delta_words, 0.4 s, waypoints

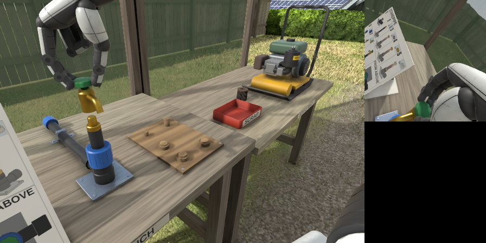R -209 141 451, 0 100 1, -100 0 -3, 30, tips 22 41 176, 34 92 178, 8 93 177, -14 61 80, -31 59 72. Base. Camera 427, 0 48 88, 100 0 0

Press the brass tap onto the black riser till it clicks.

R right 1 down 15 ccw 2 close 15t505543482i496476492m499479491r500500500l501500500 B500500500
